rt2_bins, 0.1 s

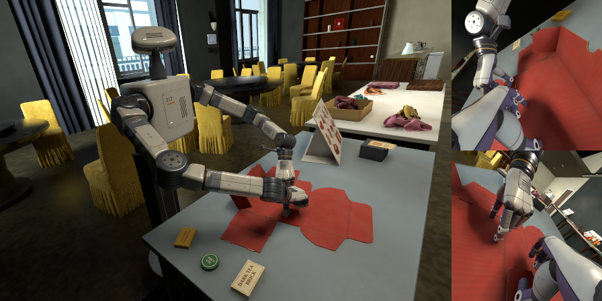R 674 -45 14, 10 22 -97, 39 89 24, 27, tips 16 18 107, 16 76 108, 6 43 74, -10 40 66, -21 39 59. L 593 48 16, 1 -1 -100, -26 97 -1, 49, tips 15 -2 124, 15 -88 125, 6 -44 73, -9 -41 64, -21 -39 58. Base. Camera 830 -784 597, -47 79 -40, 87 48 -8

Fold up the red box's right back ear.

0 128 128 128 128 128 128 181 128 128 128 128 128 128 128 128 128 128 128 128 128 128 128 128 128 128 128 128 128 130 128 128 128 128 128 128 128 128 128 128 128 128 128 128 128 128 128 128
